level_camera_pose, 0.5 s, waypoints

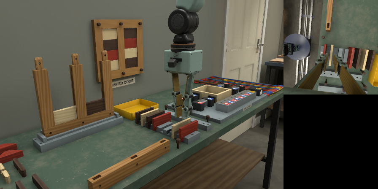R 148 327 868, 0 100 -1, -68 1 74, 23. Base. Camera 412, -1 28 96, 100 3 0
R537582467500600499432501574023 B500500500

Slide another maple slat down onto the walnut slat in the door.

R537589467500600500431500572023
